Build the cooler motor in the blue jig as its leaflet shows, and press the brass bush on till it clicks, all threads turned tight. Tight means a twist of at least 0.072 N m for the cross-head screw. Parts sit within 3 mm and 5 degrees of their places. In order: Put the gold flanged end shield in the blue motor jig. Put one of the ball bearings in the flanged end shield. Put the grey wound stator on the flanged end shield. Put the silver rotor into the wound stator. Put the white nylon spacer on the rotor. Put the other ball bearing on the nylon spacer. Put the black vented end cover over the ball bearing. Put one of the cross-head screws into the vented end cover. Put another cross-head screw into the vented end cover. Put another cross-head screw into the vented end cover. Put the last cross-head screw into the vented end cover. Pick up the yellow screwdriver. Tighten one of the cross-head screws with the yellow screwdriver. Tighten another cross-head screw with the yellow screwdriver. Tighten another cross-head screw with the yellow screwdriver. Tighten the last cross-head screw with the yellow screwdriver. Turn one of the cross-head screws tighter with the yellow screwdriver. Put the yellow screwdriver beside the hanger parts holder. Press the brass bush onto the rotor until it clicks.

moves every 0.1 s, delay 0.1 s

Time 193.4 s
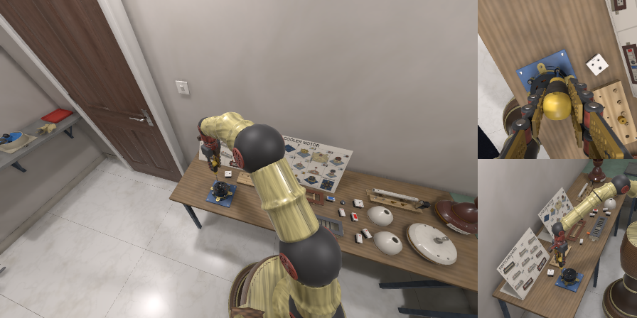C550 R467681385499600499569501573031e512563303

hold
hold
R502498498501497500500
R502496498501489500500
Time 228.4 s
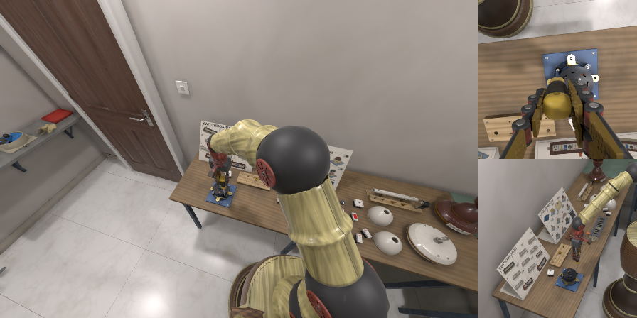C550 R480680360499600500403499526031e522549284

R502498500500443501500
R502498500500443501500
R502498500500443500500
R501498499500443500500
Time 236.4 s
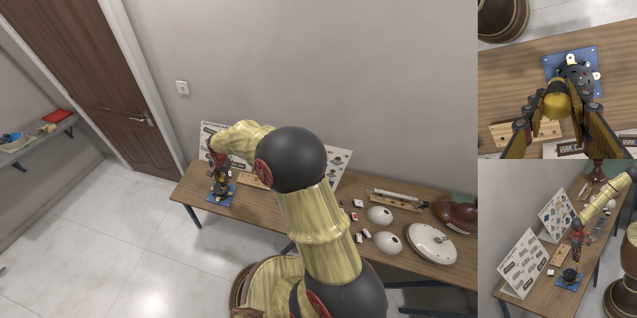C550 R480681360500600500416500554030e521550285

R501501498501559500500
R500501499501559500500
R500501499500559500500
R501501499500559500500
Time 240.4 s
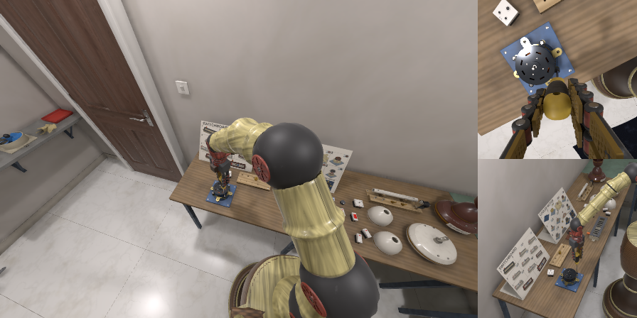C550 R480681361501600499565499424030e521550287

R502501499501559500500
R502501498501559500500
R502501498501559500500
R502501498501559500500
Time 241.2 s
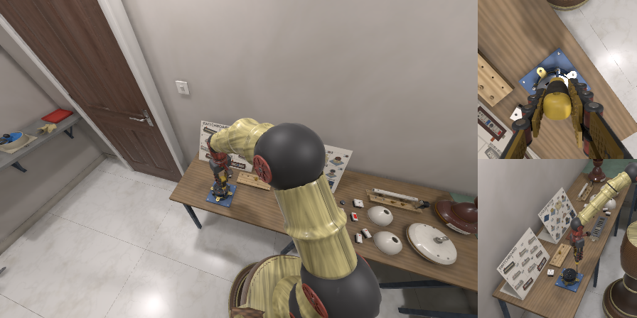C550 R480681361500600499413499450030e521549287

R501501498501559500500
R501501498501558500500
R501501498501558500500
R501501498501559500500
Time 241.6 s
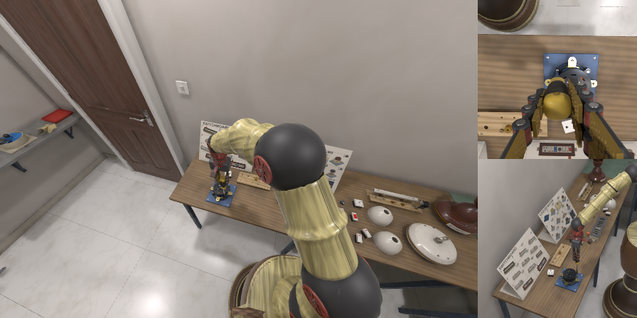C550 R480682360499600500406500534030e521549286

R500501498501559500500
R500501498501559500500
R500501499500559500500
R501501499500559500500
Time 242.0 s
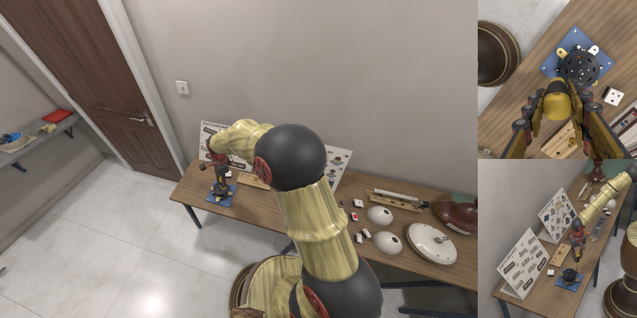C550 R479682360500600500456500590030e521549286

R501501499500559500500
R501501499501559500500
R501500499501554500500
R501498499501531500500
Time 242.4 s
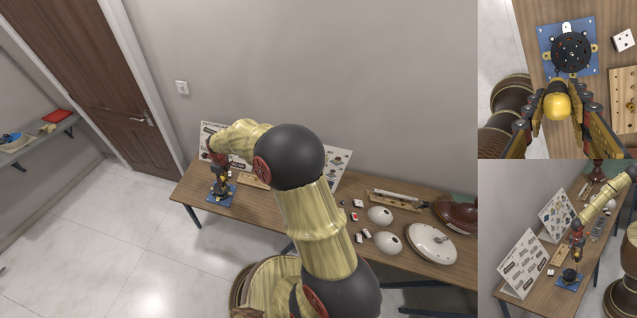C550 R479682361500600500551500586030e521550286

R501495498500502500500
R501495498500474500500
R501497498500453500500
R502498497500445500500
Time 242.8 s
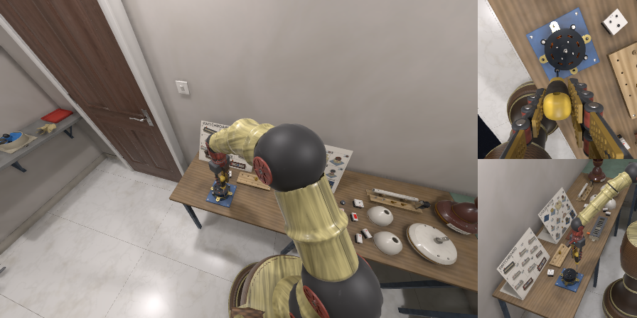C550 R479681360500600500558500581030e521549285

R502498498500443501500
R502498498500443501500
R502498498500444501500
R501498499500443500500
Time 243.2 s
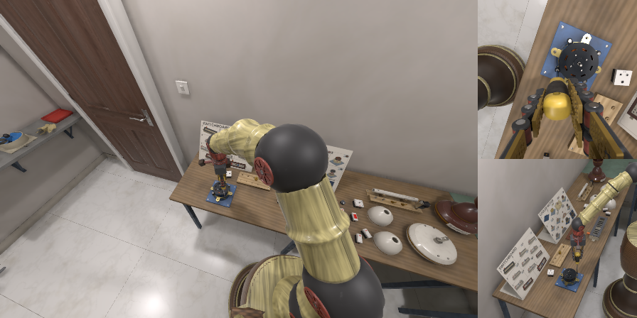C550 R480681360500600500477500597030e522549285

R501498499500443500500
R502498499500443500500
R502498500500443501500
R502498500500443501500
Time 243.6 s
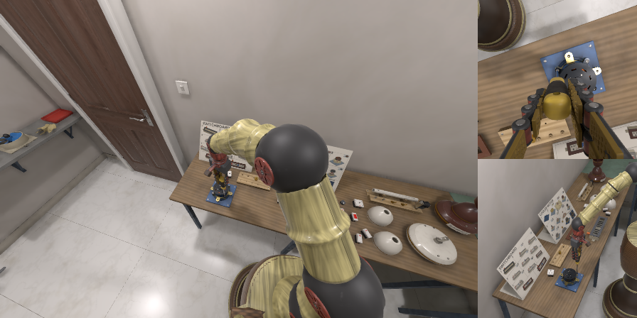C550 R480681360500600500411500546030e522549285

R502498500500444500500
R502498499500444500500
R501498499500443500500
R501498500501443501500
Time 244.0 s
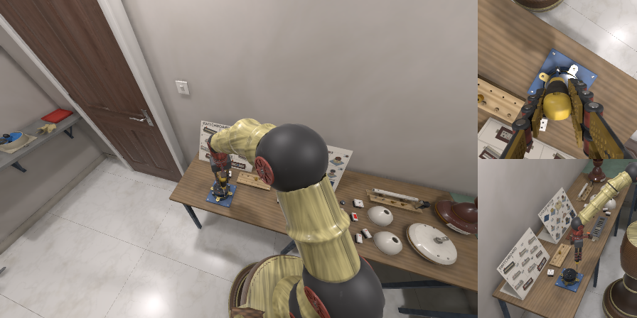C550 R480681360499600499407499462030e522549285

R501498500500443501500
R501498499500443500500
R501498500501443500500
R500498500501443500500
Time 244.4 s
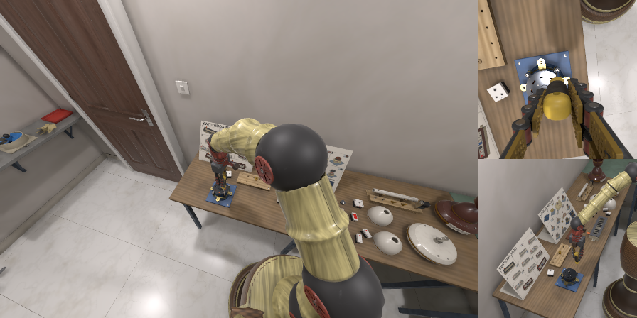C550 R480681360499600499469499405030e522549286

R500498499500443500500
R500498499500443501500
R500498499500447501500
R501500499500467500500
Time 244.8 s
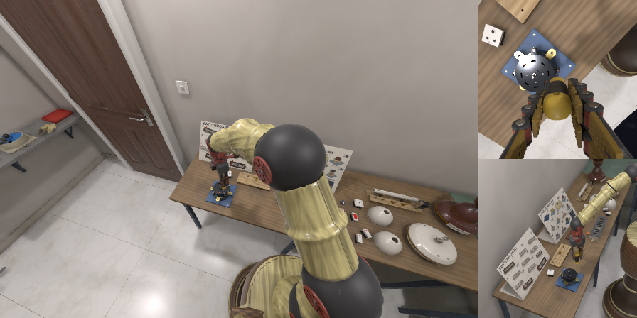C550 R480681361500600499553499415030e521550286

R501502498
hold
R501500499
hold
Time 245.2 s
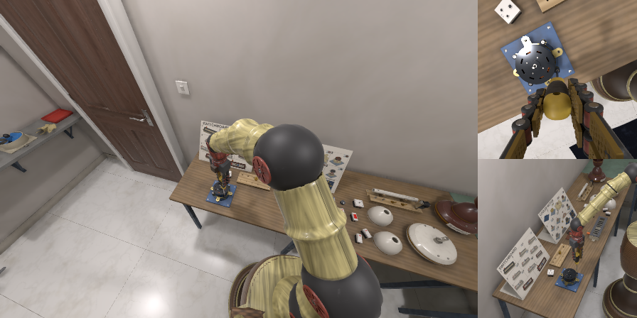C550 R480682361500600499575499434030e521550286

hold
R501501498501524500500
R502501498501549500500
R502501498501558500500
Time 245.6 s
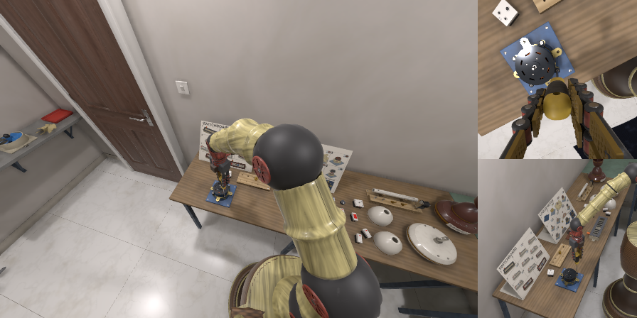C550 R480682361500600499565499424030e521550286

R502501499500558500500
R502501499500559500500
R502501498501559500500
R502501498501559500500
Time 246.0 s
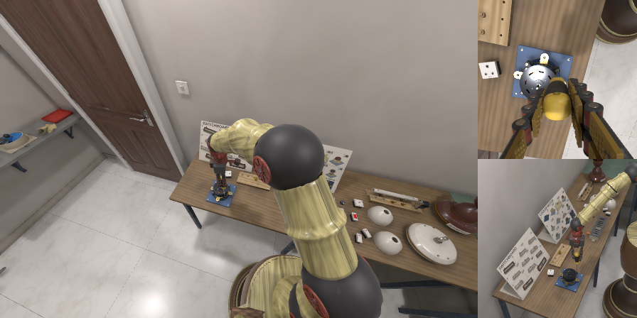C550 R480682361500600499484499401030e521550287

R502501498501559500500
R501501498501559500500
R501501498501559500500
R501501498501559500500
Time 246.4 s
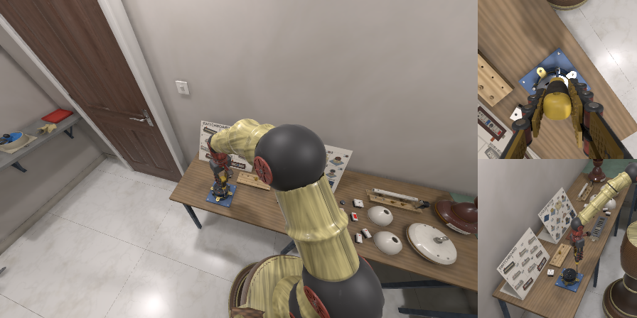C550 R480682361499600499413499450030e521550286

R501501498501558500500
R501501498501558500500
R501501498501559500500
R501501498501559500500
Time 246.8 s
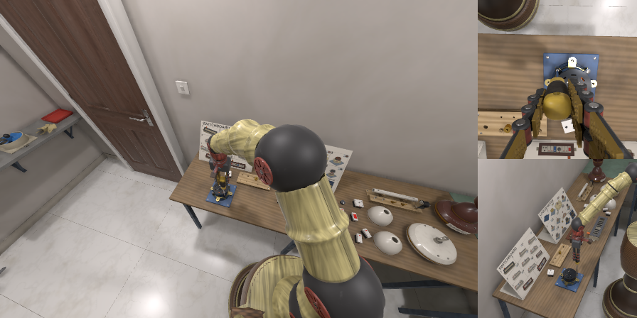C550 R480682360499600500406499534030e521550286

R500501499501559500500
R500501499500559500500
R500501499500559500500
R501501499501559500500
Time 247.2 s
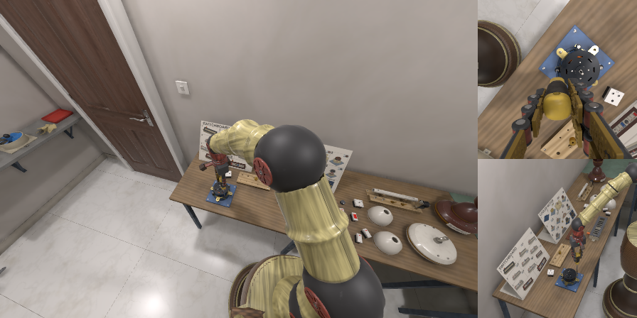C550 R479682360500600500467500594030e521550286

R501501499501559500500
R501501499501559500500
R500500499500554500500
R500498499500530500500
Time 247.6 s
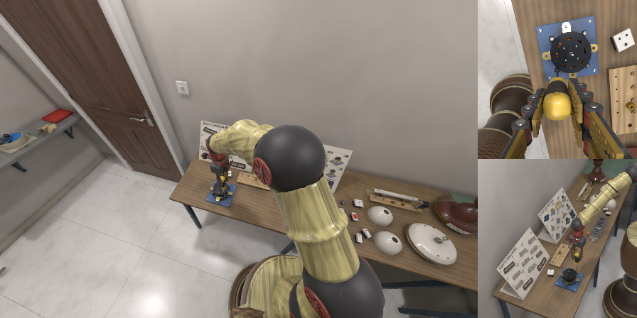C550 R479682361500600500552500586030e521550286

R501495499500502500500
R501495498500474500500
R502497497501453501500
R502498497500445501500
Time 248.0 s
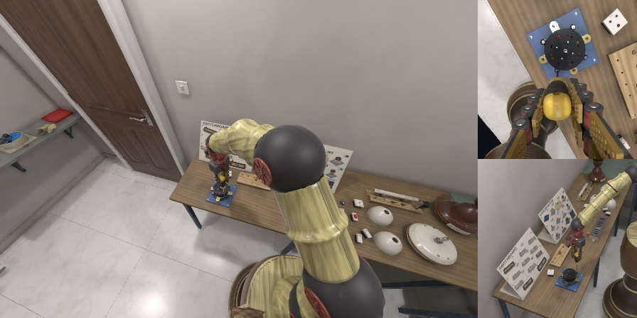C550 R479681360501600500558500581030e521550285

R502497498500444500500
R501498499500443500500
R501499499500443500500
R502498499500443501500
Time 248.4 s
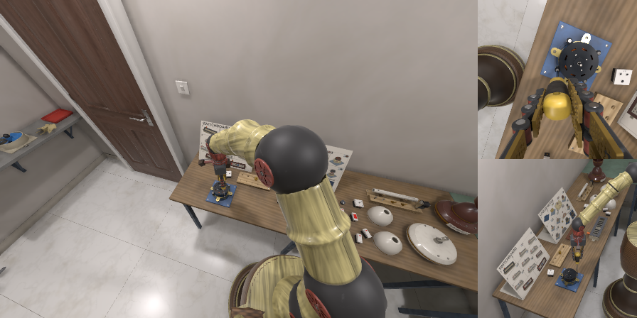C550 R480681360500600501488499599030e521549285

R502497499500443501500
R502497499500443500500
R502498499500443500500
R502499499500443500500
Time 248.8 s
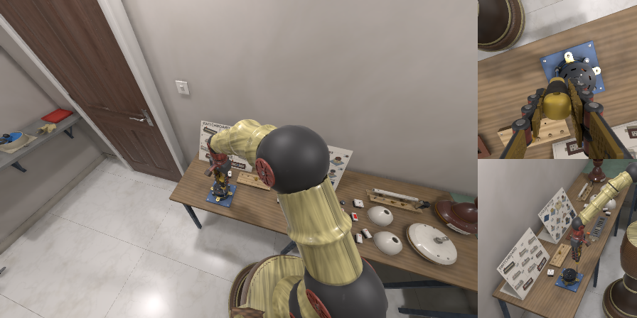C550 R480681360499600500411499546030e522549284

R502498500500444500500
R501498500500444500500
R501498500500443501500
R501498500500443501500
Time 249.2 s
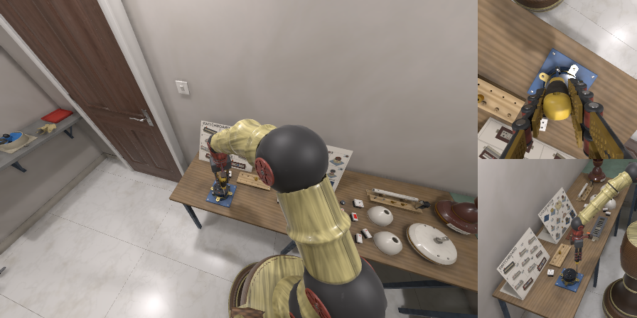C550 R480681360499600500407499462030e522549285

R501497500501443500500
R501498499501443500500
R501498499500443500500
R501498499500443500500
